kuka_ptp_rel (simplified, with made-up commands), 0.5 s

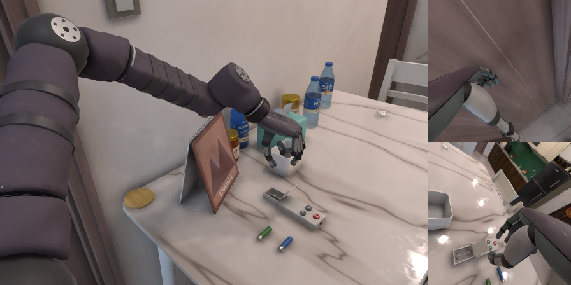R joints 7 51 -73 93 -6 35 80, 259 -771 153, -12 -3 -99, -60 -79 10, 19, tips 15 16 140, 15 65 141, 6 35 80, -9 32 70, -22 32 63. L joints -19 18 19 109 119 -48 -111, 489 -34 293, 0 0 -100, -100 0 0, 114, tips 15 24 137, 21 -109 141, 4 -109 141, -13 -110 136, -28 -111 118. Torso joints 495. Camera -197 -266 610, 72 -47 -51, -57 -82 -5

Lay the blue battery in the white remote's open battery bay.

R: PTP_REL {A1 3.96, A2 0.45, A3 1.13, A4 2.66, A5 8.25, A6 12.30, A7 10.67}
R: GRIP(2.7)
R: SET_thumb({thumb_x 1.2, thumb_y 11.3, thumb_z -1.9})
R: SET_index({index_x 1.3, index_y -10.7, index_z -3.4})
R: SET_middle({middle_x 0.1, middle_y -0.3, middle_z -2.7})
R: SET_ring({ring_x 0.0, ring_y -0.4, ring_z -1.7})
R: SET_little({little_x -0.2, little_y 0.4, little_z -2.4})
